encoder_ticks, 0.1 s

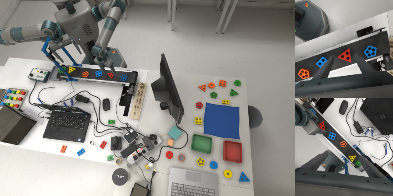R joints 140 30 -106 97 -47 97 -117, 502 -146 312, 0 0 -100, 0 -100 0, 128. L joints 128 11 -126 87 -49 71 8, 626 43 112, 0 0 -100, 74 67 0, 84. Torso joints 444. Base. Camera 1490 57 1265, -40 12 -91, 46 88 -9
3643,2394,842,3146,1515,3151,712,128,3500,2177,617,3033,1486,2852,2141,84,444,0,0,2048

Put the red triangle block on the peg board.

3643,2394,842,3146,1515,3151,713,128,3487,2179,611,3047,1471,2829,2148,84,444,0,0,2048
